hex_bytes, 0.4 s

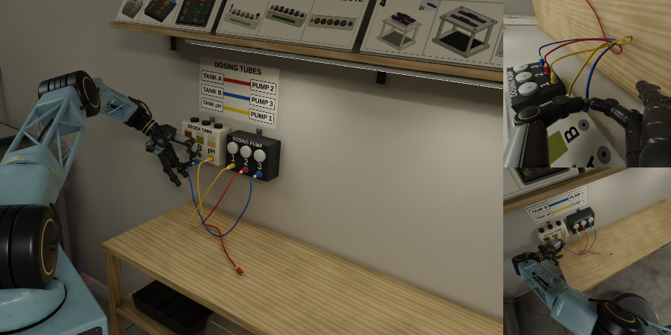R -183 589 1505, 79 59 -14, -53 79 33, 6, tips 0 -17 159, 30 94 177, 0 13 163, -30 94 177. Base. Camera 1632, 2 37 93, 100 -5 0

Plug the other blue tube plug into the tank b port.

7A77FA7957F48197E2FFF800800800800800800800800800800800800800800800
